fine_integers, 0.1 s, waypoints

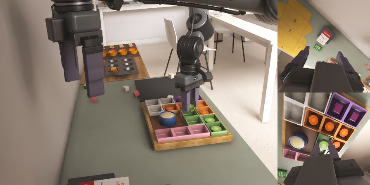R 0 -86 67, 0 1 -100, -96 -28 0, 32. L 394 187 337, 5 4 -100, 22 -98 -3, 94. Base. Camera 462 658 517, -32 -86 -41, -93 37 -7
5,-8645,6719,-25158,18773,85,3197,39372,18657,33687,-30856,-3357,-805,9400,0,0,0

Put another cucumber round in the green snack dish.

14,-8663,6537,-25128,18779,105,3060,39325,18677,33658,-30860,-3358,-804,9400,59,25,5
